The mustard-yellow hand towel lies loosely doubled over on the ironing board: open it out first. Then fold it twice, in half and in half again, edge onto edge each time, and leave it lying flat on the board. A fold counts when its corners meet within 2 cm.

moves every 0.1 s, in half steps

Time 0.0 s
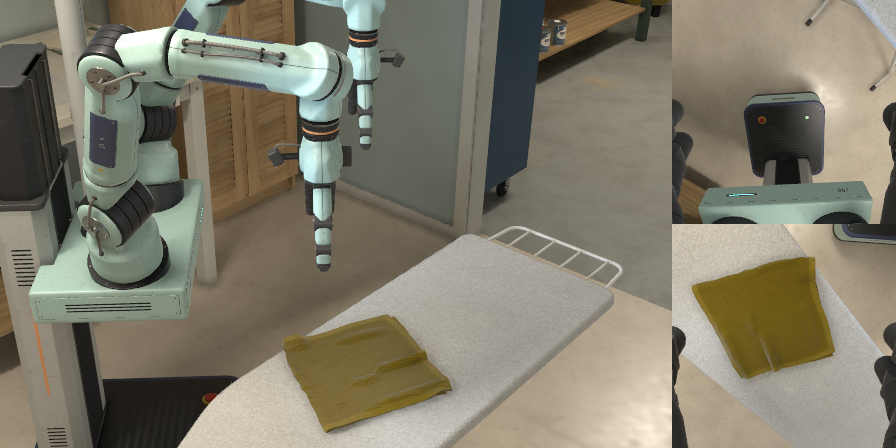C530 R498701594500600500495500600152t500408677i515590678m485590678e413636620 L518704717500600500505500400153t500592677i515409678m485409678e442641763

hold
R500496500 L500496500
R500484500e500484500 L500484500e500484500
R500468500e500466500 L500468500e500466500
R500454500e500456500 L500454500e500456500
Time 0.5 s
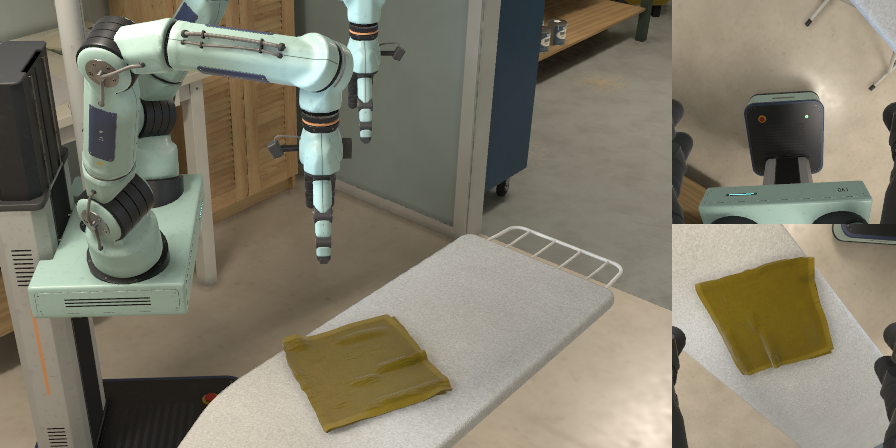C530 R498696594500600500495500600152t500408677i515590678m485590678e413632620 L518699717500600500505500400153t500592677i515409678m485409678e442638763

R498446501e500456500 L500446500e499456498
R501448502e500456500 L500448500e499456498
R500454500e500456500 L498454501e500456500
R500458500e500458500 L499458503e500458500
R500460500e500458500 L501460502e500460500
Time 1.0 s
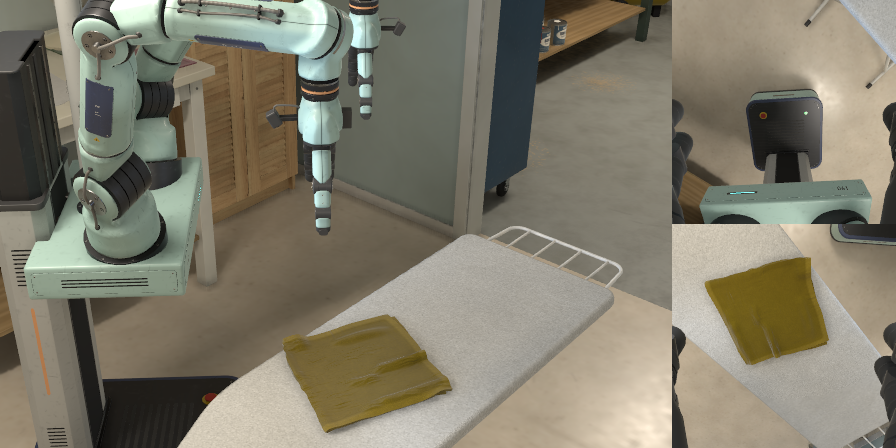C530 R498684594500600500495500600152t500408677i515590678m485590678e413620620 L518687717500600500505500400153t500592677i515409678m485409678e442626763

R501460502e500458500 L500460500e500460500
R500458500e500458500 L500458500e500458500
R500464500e500458500 L500464500e501458502
R500476500e500462500 L500476500e501462502
hold
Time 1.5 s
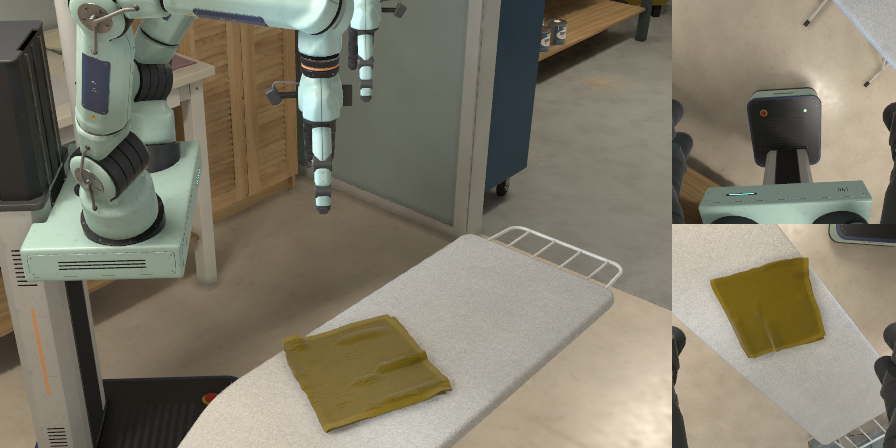C530 R498674594500600500495500600152t500408677i515590678m485590678e413610620 L518678717500600500505500400153t500592677i515409678m485409678e442615763

hold
hold
hold
hold
R506504500500518500500t500502500i500498500m500498500 L502502495500508500500t500497500i500503500m500503500
R513512499500538500500t500506500i500494500m500494500 L505506490500518500500t500494500i500506500m500506500
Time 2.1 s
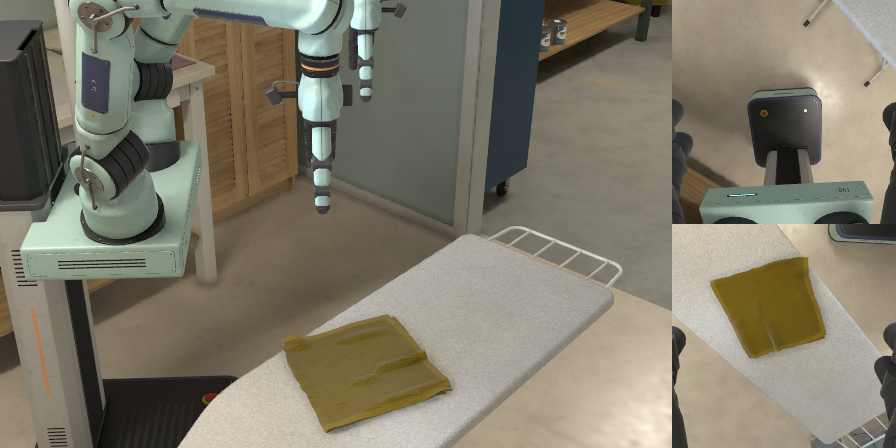C530 R498675594500600500500500600152t500409677i515590678m485590678e414609620 L518678716500600500503500400153t500591677i515410678m485410678e442615763

R521522498500556500500t500509500i500491500m500491500 L509514484500526500500t500491500i500509500m500509500
R525528499500566500500t500510500i500490500m500490500 L512518480500530500500t500490500i500510500m500510500
R528534500500572500500t500510500i500490500m500490500 L511520479500532500500t500490500i500510500m500510500
R530538499500576500500t500508500i500490500m500490500e529506502 L510522477500534500500t500492500i500510500m500510500
R530542499500578500500t500506499i500490499m500490499e534504510 L511526474500536500500t500494500i500511500m500510500
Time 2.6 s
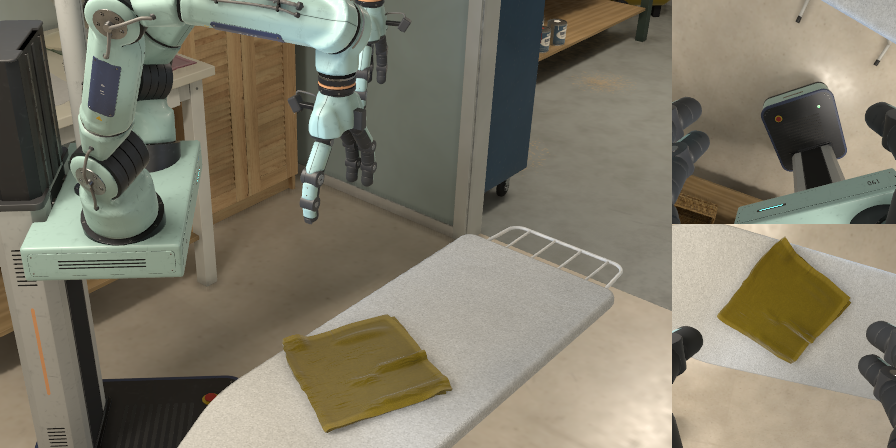C530 R504682594500600500551500586132t500422677i515576679m485576679e420611618 L521682712500600500478500402132t500578677i515424678m485424678e446618760

R532544500499580498500t500506499i500490499m500490499e536504516 L513530473500536500500t500494500i500511500m500511500
R532550500500582500500t500506500i500489500m500489500e540506519 L514534475498534501500t500494500i500511500m500511500
R534556499500582500500t500507500i500489500m500489500e546508523 L513538473498534501500t500493500i500511500m500511500
R536560499497580499500t500508500i500489500m500489500e547510520 L515542473499536498500t500493500i500511500m500511500
R536566499497578499500t500509500i500489500m500489500e546516512 L514546471499534498500t500492500i500511500m500511500
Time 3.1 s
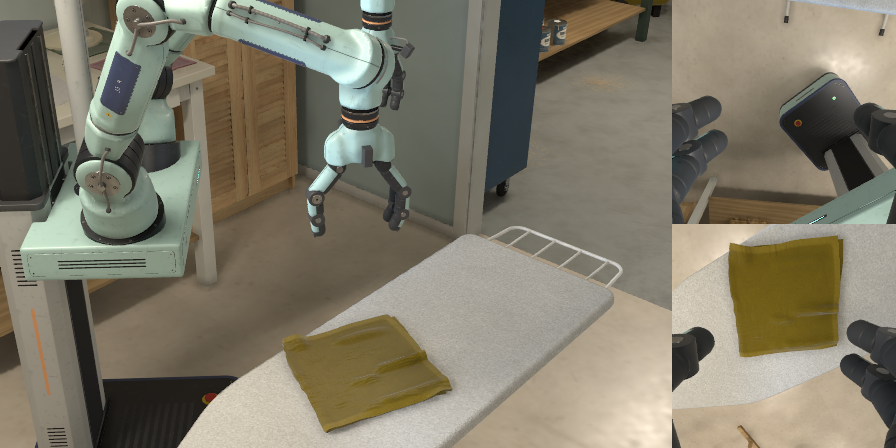C530 R514697594499600500598501520103t500433677i515558678m485558678e432614623 L524693704500600500445500417103t500567677i515442678m485442678e452623756

R535570497499578498500t500509500i500489500m500489500e548520507 L514548469500534500500t500492500i500511500m500511500
R539580495499578498500t500509500i500488500m500488500 L515554468500534500500t500491500i500512500m500512500
R542586496499580498500t500509500i500488500m500488500 L517560467499534498500t500491500i500512500m500512500
R543594500500578500500t500509500i500488500m500489500 L517566466499532498500t500491500i500512500m500512500
R545598499499574498500t500509500i500495500m500495500 L516568464498530501500t500491500i500512500m500512500
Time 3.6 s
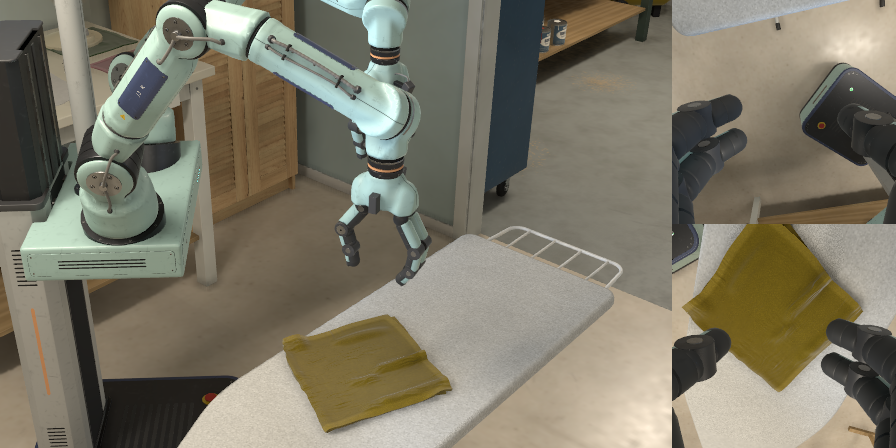C530 R524717593499600500590501456075t500445677i515543678m485543678e448621625 L528706696500600500423500436076t500555677i515457678m485457678e459631750

R544602498499566498500t500510500i500496500m500495500 L518572465498526501500t500490500i500511500m500512500
R542602496499558498500t500510500i500498500 L517572467499522498500t500490500i500506500m500506500
R538602498499550498500t500502500i500497500 L514574469499518498500t500489500i500504500m500505500
R533600498499540498500t500511498i500489498m500490498 L513572473500514500500t500489500i500502500
R525584499501528497500t500502500i500499500m500499500 L512562480500510500500m500501500
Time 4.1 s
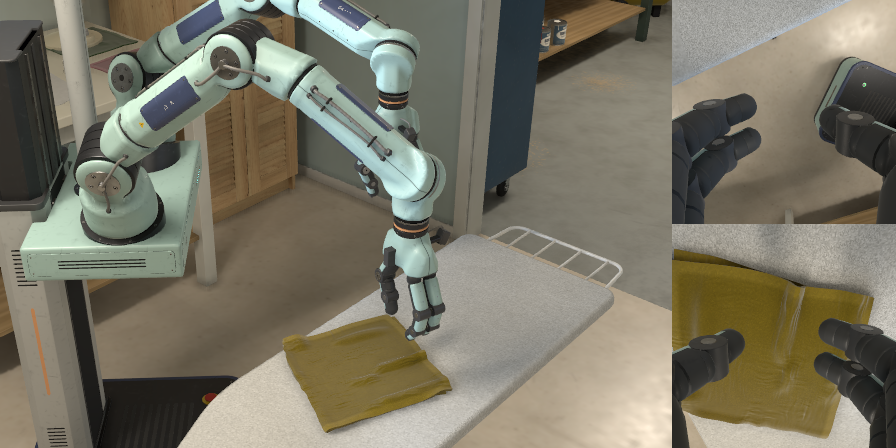C530 R536747592499600500550501414055t500458676i515535678m485535678e466636627 L533728686500600500411500455047t500539677i515469678m485470678e467643743

R519560499501520497500t500502500i500501500m500499500 L509544486499506498500t500493498i500507498m500506498
R509530501t500500501i500505501m500505501 L502522493t500498500i500501500m500500499
R503508501499502498500 Lt500498500i500501500m500501500
Rm500502500 Lt500498501i500497501m500497501
Lt500498500
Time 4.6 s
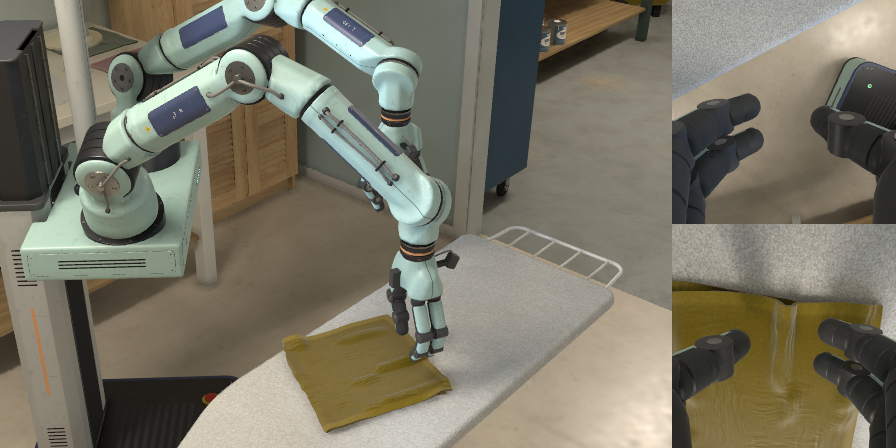C530 R539755592500600500542500409053t500461677i515536678m485537678e470641627 L534734684500600500410500457039t500533677i515472678m485471678e468646742

Lm500499500
hold
R501502502
R501510502
R501520502
R501528502
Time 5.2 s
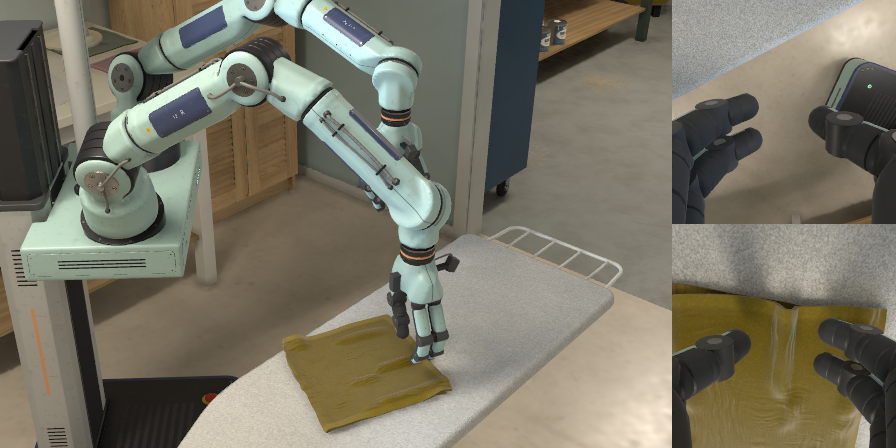C530 R539757593500600500542500409053t500462677i515537678m485536678e470642626 L534734684500600500410500457039t500531677i515471678m485470678e468646742

R500528500
R498524501
R498514501
hold
R500500500
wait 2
R500500500
R500502500
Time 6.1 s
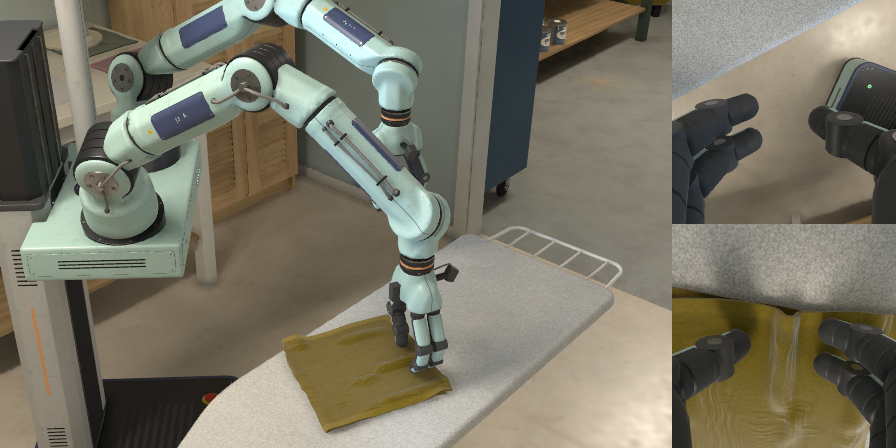C530 R539762593500600500542500409053t500462677i515537678m485536678e472645626 L534734684500600500410500457039t500531677i515471678m485470678e468646742

R500504500
R500504500
R500504500
R500504500
R501506502
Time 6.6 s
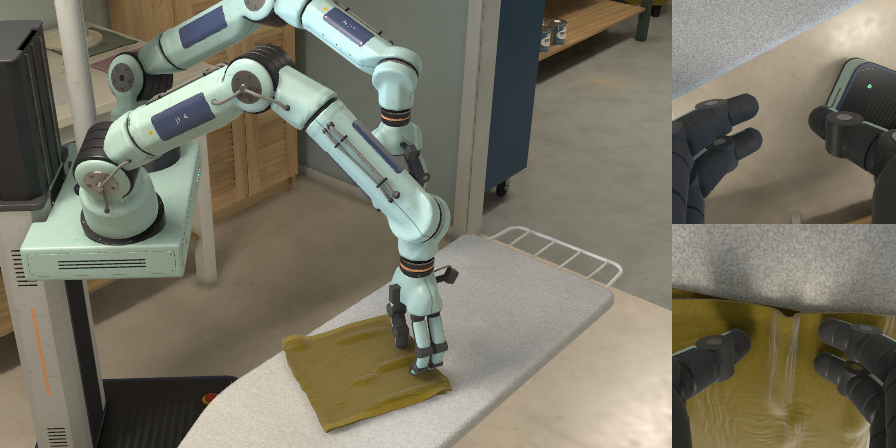C530 R539763593500600500542500409053t500462677i515537678m485536678e472645626 L534734684500600500410500457039t500531677i515471678m485470678e468646742

R501506502
R498506501
R500500500
R500498500m500501501
hold
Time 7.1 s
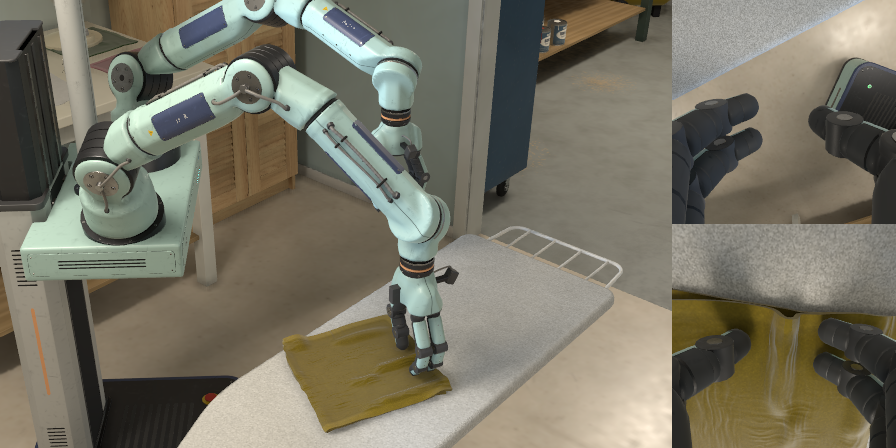C530 R539764593500600500542500409053t500462677i515537678m485536678e472645626 L534734684500600500410500457039t500531677i515471678m485470678e468646742

Ri500501500
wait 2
Rt500504500i500497500m500496500
Rt500505500i500495500m500494500
Rt500505500
Rt500505500i500495500m500494500
Rt500506500i500495500m500494500
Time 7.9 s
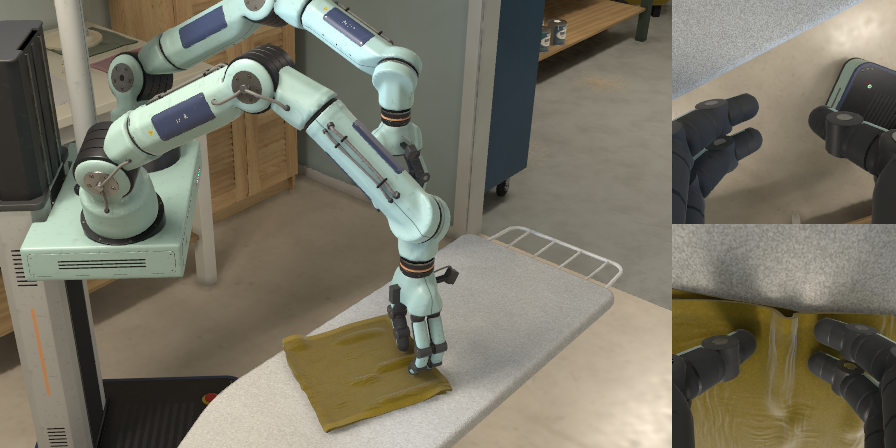C530 R539763593500600500542500409043t500467677i515532678m485531679e472645626 L534734684500600500410500457039t500531677i515471678m485470678e468646742

Rt500506500i500495500m500494500
Rt500506500i500495500m500494500
Rt500506500i500495500m500493500
Rt500506500i500495500m500493499
Rt500506500i500494500m500493499
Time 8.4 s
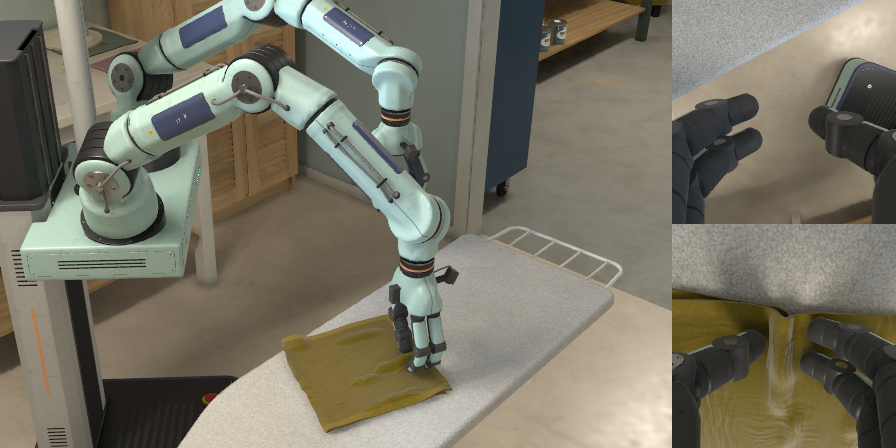C530 R539763592500600500542500409029t500474677i515527678m485524679e472645626 L534734684500600500410500457039t500531677i515471678m485470678e468646742

Rt500506499i500494499m500493499
Rt500507499i500494499m500494499
Rt500506500i500494500m500494500
Rt500506500m500494500
Rt500505500i500495500
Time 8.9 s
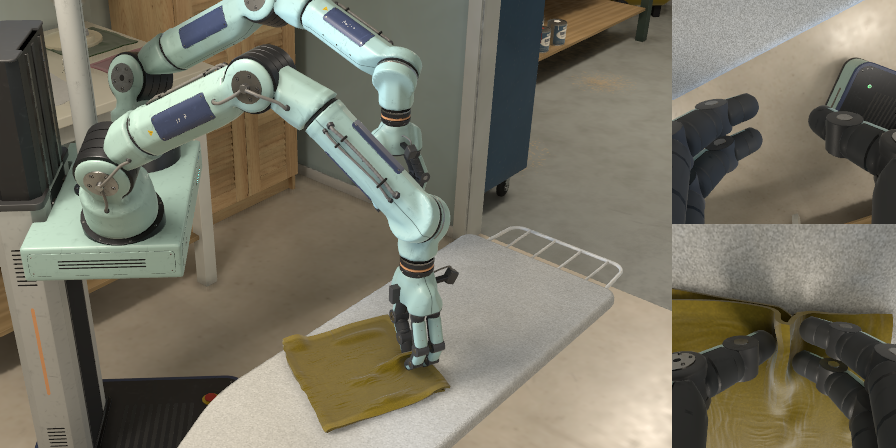C530 R539763592500600500542500409015t500482677i515521679m485517679e472645626 L534734684500600500410500457039t500531677i515471678m485470678e468646742

Rt500506499i500494499m500494499
Rt500506499i500494499m500493499
Rt500506500i500494500
Rt500505500i500495500m500494500
Rt500505500i500494500m500494500
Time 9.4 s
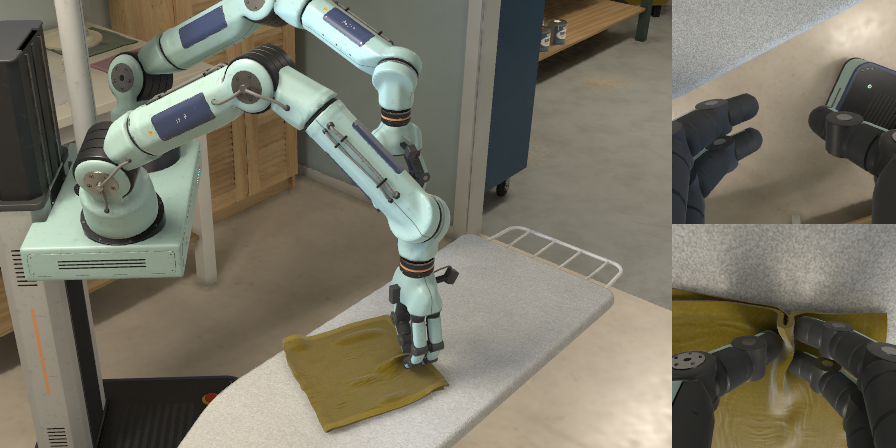C530 R539763592500600500542500409005t500488677i515516679m485513679e472645626 L534734684500600500410500457039t500531677i515471678m485470678e468646742

Rt500507499i500493499m500493499
Rt500507499i500493499m500496498
Rt500502499i500493499m500497498
Ri500493499
Rt500505498i500496498m500495498
Rt500510496i500493497m500492497
R499502503t500515494i500491496m500489496
Rt500515493i500489495m500487495
hold
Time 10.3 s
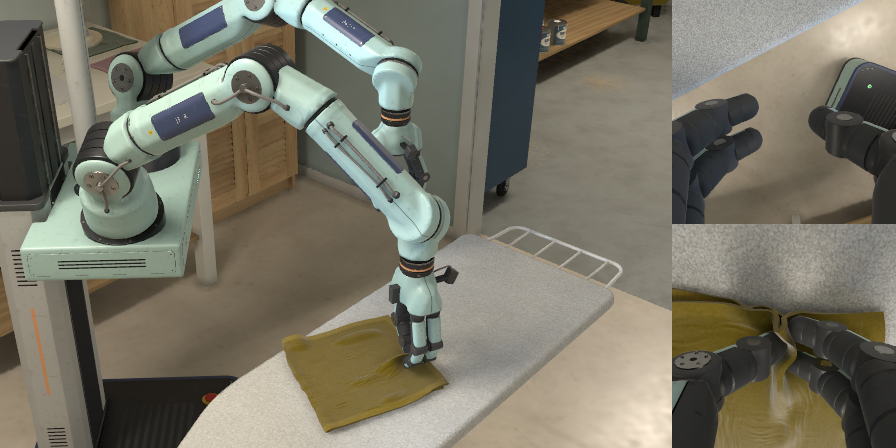C530 R539763593500600500542500409000t500491677i515512679m485512679e472645626 L534734684500600500410500457039t500531677i515471678m485470678e468646742

Rm500488495
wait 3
R498494501
R495484498
R490470495
R489460494
R489456494
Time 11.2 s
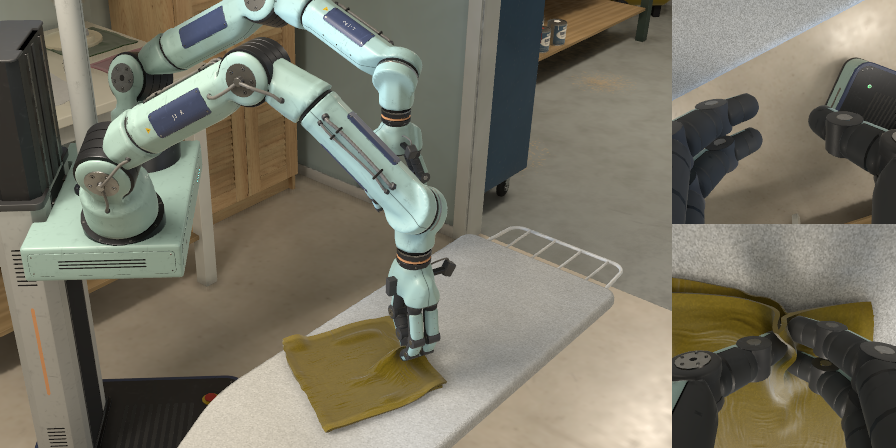C530 R537759592500600500542500409000t500491677i515512679m485512679e470642626 L534734684500600500410500457039t500531677i515470678m485470678e468646742

R489460494
R492474497
hold
hold
hold
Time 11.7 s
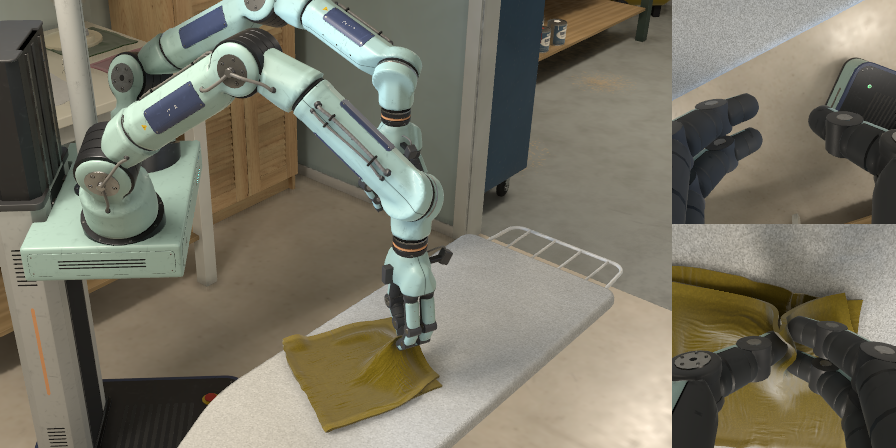C530 R536752591500600500542500409000t500491677i515512678m485512679e467638626 L534734684500600500410500457039t500531677i515471678m485470678e468646742

hold
hold
hold
R480462493498496501500
R460424486498492501500
R446408476500490500500
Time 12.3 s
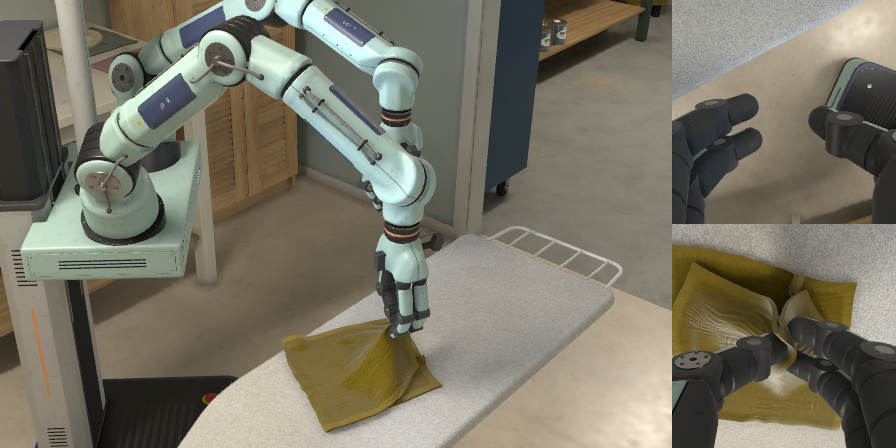C530 R532745590500600499545499411000t500492677i515512678m485512679e462633626 L534734684500600500410500457039t500531677i515470678m485470678e468646742

R436418469500488500500
R430436459501486497500
R421450454504484494500
R414462446506484489500
R414472439508486482500
